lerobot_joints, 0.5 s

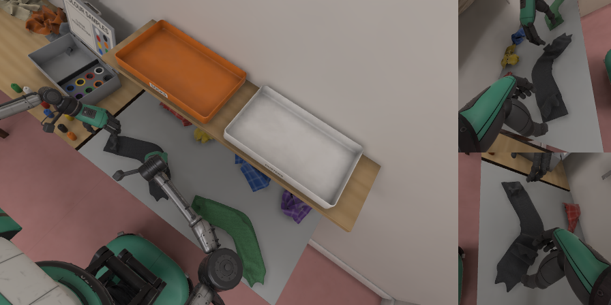R joints 80 9 -83 88 61 -71 26, 458 128 88, -12 -19 -97, 59 77 -22, 67, tips 15 6 124, 21 88 125, 4 87 126, -13 88 121, -27 86 110. L joints 64 86 -69 95 120 -56 -64, 459 392 91, -1 -1 -100, -52 85 0, 70, tips 15 -4 124, 21 -89 125, 4 -89 125, -12 -90 122, -27 -91 108. Torso joints 226. Base. Camera 322 -179 978, 38 15 -91, 58 -81 11
{"right_j1.pos": 80.0, "right_j2.pos": 9.2, "right_j3.pos": -83.2, "right_j4.pos": 87.9, "right_j5.pos": 60.7, "right_j6.pos": -71.4, "right_j7.pos": 25.6, "right_grip.pos": 69, "right_thumb_x.pos": 15.0, "right_thumb_y.pos": 6.0, "right_thumb_z.pos": 124.2, "right_index_x.pos": 21.4, "right_index_y.pos": 87.8, "right_index_z.pos": 125.2, "right_middle_x.pos": 4.4, "right_middle_y.pos": 87.4, "right_middle_z.pos": 125.6, "right_ring_x.pos": -12.6, "right_ring_y.pos": 87.8, "right_ring_z.pos": 121.2, "right_little_x.pos": -26.5, "right_little_y.pos": 86.0, "right_little_z.pos": 110.0, "left_j1.pos": 63.6, "left_j2.pos": 85.7, "left_j3.pos": -68.9, "left_j4.pos": 94.7, "left_j5.pos": 120.3, "left_j6.pos": -56.0, "left_j7.pos": -63.6, "left_grip.pos": 73, "left_thumb_x.pos": 14.6, "left_thumb_y.pos": -4.4, "left_thumb_z.pos": 124.1, "left_index_x.pos": 21.0, "left_index_y.pos": -89.2, "left_index_z.pos": 125.2, "left_middle_x.pos": 3.7, "left_middle_y.pos": -89.4, "left_middle_z.pos": 125.0, "left_ring_x.pos": -12.5, "left_ring_y.pos": -89.6, "left_ring_z.pos": 121.6, "left_little_x.pos": -27.3, "left_little_y.pos": -91.3, "left_little_z.pos": 108.5, "t1.pos": 226.2, "forward.pos": 0.0, "left.pos": 0.0, "turn_left.pos": 0.0}

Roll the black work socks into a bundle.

{"right_j1.pos": 76.7, "right_j2.pos": 20.0, "right_j3.pos": -82.0, "right_j4.pos": 103.5, "right_j5.pos": 51.3, "right_j6.pos": -63.3, "right_j7.pos": 31.8, "right_grip.pos": 70, "right_thumb_x.pos": 15.0, "right_thumb_y.pos": 5.7, "right_thumb_z.pos": 124.3, "right_index_x.pos": 21.5, "right_index_y.pos": 87.8, "right_index_z.pos": 125.2, "right_middle_x.pos": 4.4, "right_middle_y.pos": 87.2, "right_middle_z.pos": 125.6, "right_ring_x.pos": -12.7, "right_ring_y.pos": 87.8, "right_ring_z.pos": 121.2, "right_little_x.pos": -27.8, "right_little_y.pos": 90.3, "right_little_z.pos": 108.7, "left_j1.pos": 63.6, "left_j2.pos": 85.7, "left_j3.pos": -68.9, "left_j4.pos": 94.6, "left_j5.pos": 120.3, "left_j6.pos": -56.0, "left_j7.pos": -63.6, "left_grip.pos": 73, "left_thumb_x.pos": 14.6, "left_thumb_y.pos": -4.3, "left_thumb_z.pos": 124.1, "left_index_x.pos": 20.8, "left_index_y.pos": -90.1, "left_index_z.pos": 125.2, "left_middle_x.pos": 3.7, "left_middle_y.pos": -89.4, "left_middle_z.pos": 124.9, "left_ring_x.pos": -12.2, "left_ring_y.pos": -89.7, "left_ring_z.pos": 121.1, "left_little_x.pos": -27.8, "left_little_y.pos": -91.1, "left_little_z.pos": 108.8, "t1.pos": 226.2, "forward.pos": 0.0, "left.pos": -0.1, "turn_left.pos": 0.0}
